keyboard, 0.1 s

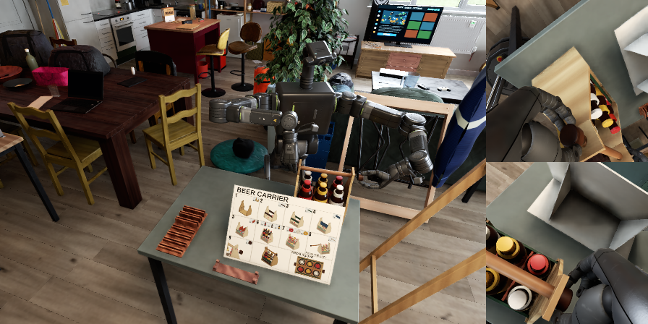R 246 755 1016, 30 89 35, -23 42 -88, 19, tips 15 23 124, 15 70 126, 6 44 74, -10 40 66, -21 39 59. L 522 758 946, -97 0 24, 0 -100 0, 24, tips 16 -28 124, 24 -67 125, 5 -68 125, -10 -43 56, -22 -42 51. Base. Camera 993, 1 59 81, 100 -1 0

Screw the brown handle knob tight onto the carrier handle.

R> d1 x6 index 0 -2 0 L> x15
